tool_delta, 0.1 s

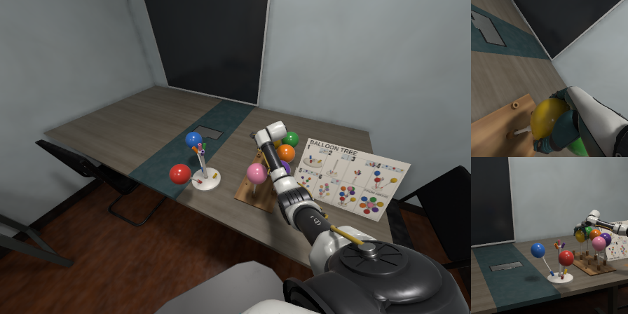R 195 551 687, 17 97 17, 1 -18 98, 85, tips 15 -1 125, 21 101 126, 4 97 125, -12 96 122, -27 96 107. Base. Camera 750, 0 69 72, 100 0 0

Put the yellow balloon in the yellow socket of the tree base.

R500500500500500500484t500510502i500495502m500496500r500498500l499500500 B500500500
